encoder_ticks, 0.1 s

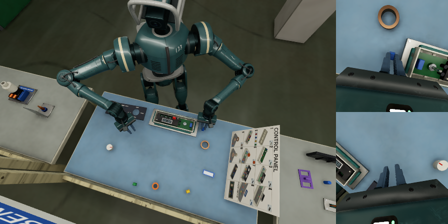R joints 39 82 -60 131 -117 60 26, 367 -295 927, 31 15 -94, 44 -90 0, 18. L joints 51 49 -76 113 -131 70 39, 440 164 863, 30 -14 -94, -45 -90 -1, 11. Torso joints 451. Base. Camera 698 -118 1873, -39 7 -92, 23 97 -2
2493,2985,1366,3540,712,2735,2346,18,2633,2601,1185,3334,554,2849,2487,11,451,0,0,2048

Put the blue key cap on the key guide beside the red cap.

2493,2985,1366,3540,712,2735,2346,18,2668,2618,1198,3360,619,2867,2409,6,451,0,0,2048
